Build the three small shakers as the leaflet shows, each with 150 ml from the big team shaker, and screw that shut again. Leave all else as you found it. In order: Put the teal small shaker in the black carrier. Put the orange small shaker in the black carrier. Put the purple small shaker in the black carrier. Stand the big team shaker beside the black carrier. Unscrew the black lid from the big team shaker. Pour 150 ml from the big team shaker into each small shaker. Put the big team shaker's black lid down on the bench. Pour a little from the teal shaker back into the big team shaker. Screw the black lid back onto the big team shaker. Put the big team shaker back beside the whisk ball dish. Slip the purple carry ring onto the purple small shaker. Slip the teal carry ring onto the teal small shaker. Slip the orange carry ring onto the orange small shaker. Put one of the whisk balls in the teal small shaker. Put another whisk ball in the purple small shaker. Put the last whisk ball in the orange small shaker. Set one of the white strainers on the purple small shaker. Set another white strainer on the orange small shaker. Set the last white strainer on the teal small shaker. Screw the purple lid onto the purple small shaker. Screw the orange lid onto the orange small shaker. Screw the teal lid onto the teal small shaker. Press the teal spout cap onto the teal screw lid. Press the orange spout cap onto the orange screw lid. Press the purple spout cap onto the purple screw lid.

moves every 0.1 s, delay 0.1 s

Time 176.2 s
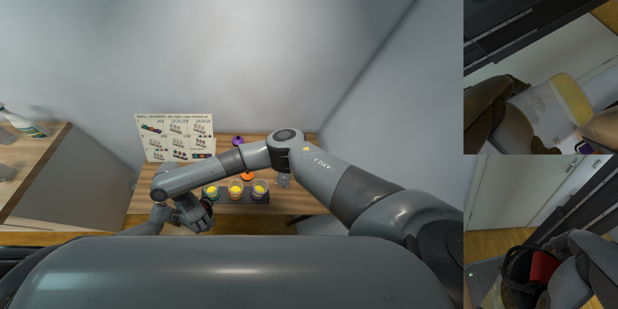C558 R469658281500600500558500419093t516489622i528598625m506598626r483594621e534580304 L474693286586523545455494589050t519490622i527419624m506428627r485423620e400607240 E500558

R501502499i499473502m498485500
R501502499i499473502m498485500
Rt504536503i499473502m498485500
R501502500i499473502m498485500
R501502500500500499500i499473502m498485500
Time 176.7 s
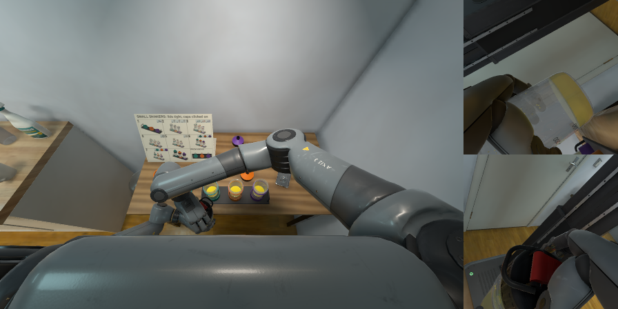C558 R469658281499600500558501419092t516489622i528598625m506598626r483594621e534580303 L474693286586523545455494589050t520490622i527419624m506428627r485423620e401607240 E500558

R501502500501501499500i499473502m498485500
R500501499501501499500i499473502m498485500
R500501499501500498500i499473502m498485500
R501502500501500498500i499473502m498485500
R501501500i499473502m498485500
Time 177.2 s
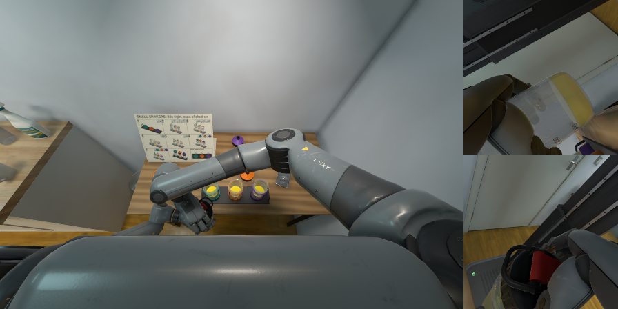C558 R469658281501600503558502418092t517489622i528598625m506598626r483594621e533580303 L474693286586523545455494589050t520490622i527419624m506428627r485423620e400607240 E500558

R501499499i499473502m498485500
Rt503536503i499473502m498485500
R500499500i499473502m498485500
R499499500i499473502m498485500
R498500500t502536503i499473502m498485500
